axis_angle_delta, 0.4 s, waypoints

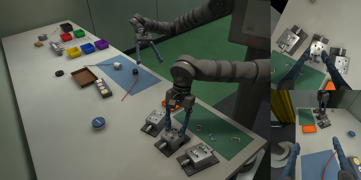R 487 -376 161, 37 70 -61, 93 -26 27, 124. L 711 -25 70, 25 4 -97, 17 -99 0, 42. Camera 1127 309 667, -48 -64 -59, -74 66 -11

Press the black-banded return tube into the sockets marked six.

right position: 0.0 0.0 0.0
left position: 0.4 -1.7 2.1; rotation: 0.82 -0.53 -0.22 0.1; gripper: 4.2
